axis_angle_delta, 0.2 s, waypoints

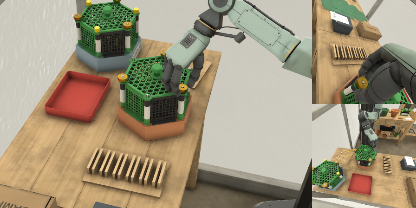R 341 -357 187, 2 -1 -100, 100 -1 2, 35, tips 19 29 149, 31 83 150, 8 83 150, -13 48 80. Camera 1018 432 1038, -44 -60 -67, -82 57 3

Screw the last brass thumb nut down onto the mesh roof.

position: 0.0 0.0 0.0; rotation: 0.02 0.02 1.00 21.9; gripper: 3.5; thumb: 0.0 0.0 0.0; index: 0.0 0.0 0.0; middle: 0.0 -0.1 0.0; ring: 0.0 0.0 0.0
